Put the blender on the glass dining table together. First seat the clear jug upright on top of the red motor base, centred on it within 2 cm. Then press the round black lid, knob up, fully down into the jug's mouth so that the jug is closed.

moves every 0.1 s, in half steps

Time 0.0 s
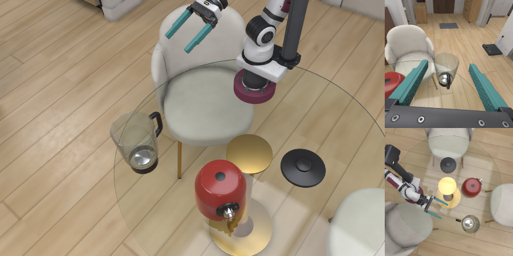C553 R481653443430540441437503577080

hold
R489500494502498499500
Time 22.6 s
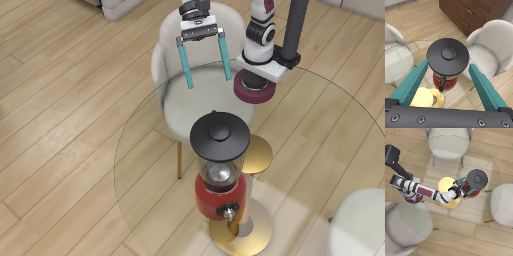C553 R505640390517567428403500476080

hold
hold
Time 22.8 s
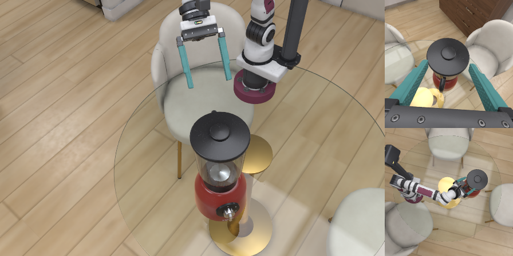C553 R505640390517567428403500476080

hold
hold
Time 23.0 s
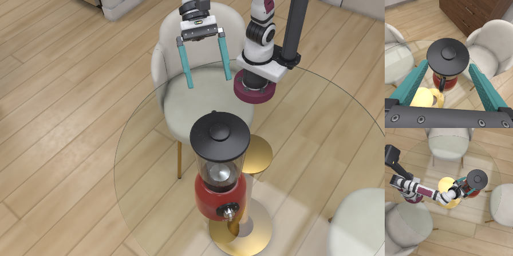C553 R505640390517567428403500476080

hold
hold
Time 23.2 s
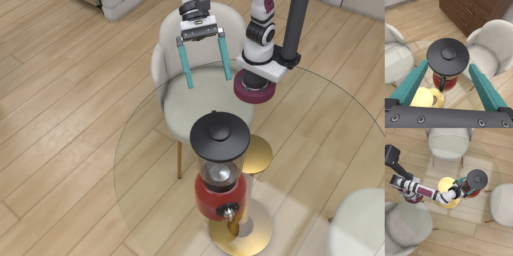C553 R505640390517567428403500476080

hold
hold
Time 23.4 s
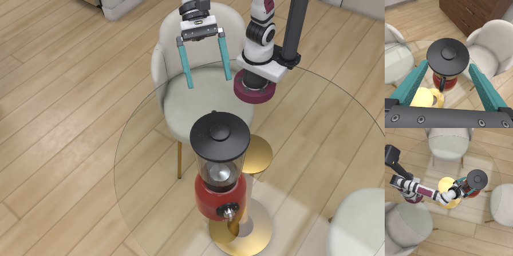C553 R505640390517567428403500476080

hold
hold
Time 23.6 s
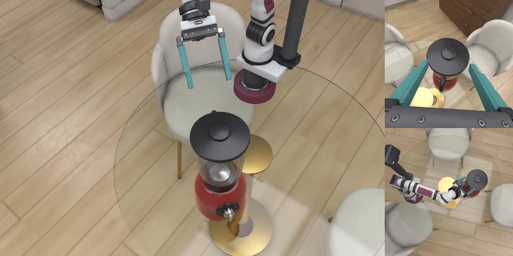C553 R505640390517567428403500476080

done
